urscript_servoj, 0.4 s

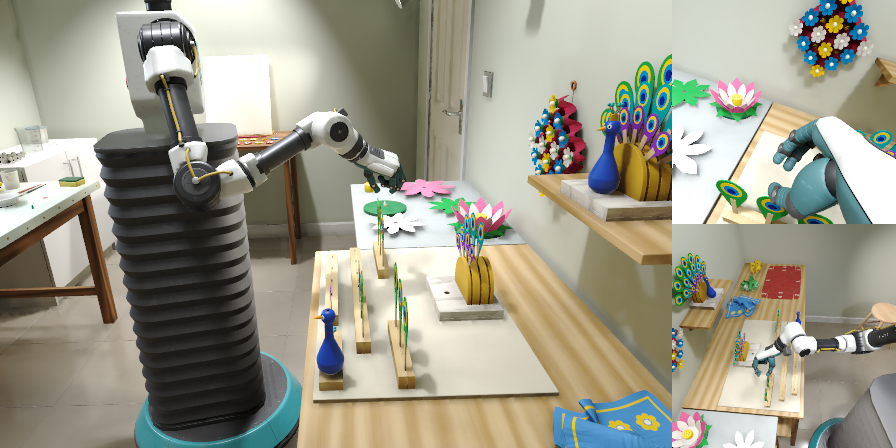R joints 2 30 116 32 -66 36, 487 -296 992, 18 38 -91, 96 -25 9, 21, tips 15 29 124, 24 65 126, 6 64 125, -10 40 66, -21 39 60. Torso joints 445. Base. Camera 128 -1397 1332, 19 92 -35, 97 -22 -4
servoj([0.0397, 0.5232, 2.0194, 0.5544, -1.1594, 0.6206])
rq_move(200)
set_thumb([0.015, 0.029, 0.124])
set_index([0.024, 0.065, 0.126])
set_middle([0.006, 0.064, 0.125])
set_ring([-0.010, 0.040, 0.066])
set_little([-0.021, 0.039, 0.060])
set_torso([0.445])
set_base([0.000, 0.000, 0.0000])

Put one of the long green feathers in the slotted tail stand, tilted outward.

servoj([0.0003, 0.3705, 2.0148, 0.4711, -1.1372, 0.5593])
rq_move(201)
set_index([0.024, 0.064, 0.126])
set_middle([0.006, 0.065, 0.125])
set_little([-0.021, 0.039, 0.059])
